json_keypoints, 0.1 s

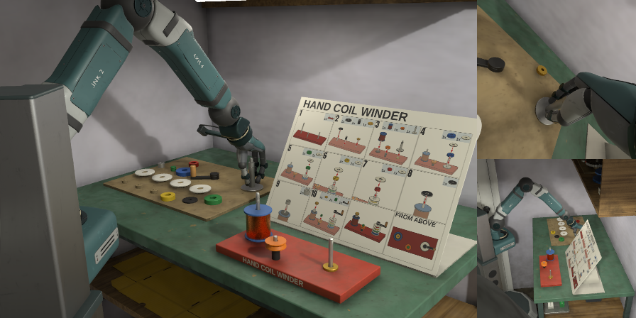R 565 -313 35, 0 0 -100, 83 -55 0, 14, tips 15 31 124, 24 60 126, 6 60 125. Base. Camera -767 -462 495, 95 13 -29, 13 -99 -4
{"arm": {"points": [565.1, -313.2, 155.2, 551.0, -303.6, 35.2, 579.4, -322.3, 35.2], "thumb": [15.4, 30.8, 124.2], "index": [23.8, 59.6, 125.7], "middle": [6.2, 60.1, 125.2]}, "base": [0.0, 0.0, 0.000]}

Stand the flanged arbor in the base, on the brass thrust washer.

{"arm": {"points": [565.4, -312.9, 155.4, 554.6, -305.9, 35.4, 576.0, -320.1, 35.4], "thumb": [15.4, 34.8, 124.2], "index": [23.8, 53.6, 125.7], "middle": [6.2, 55.0, 125.2]}}
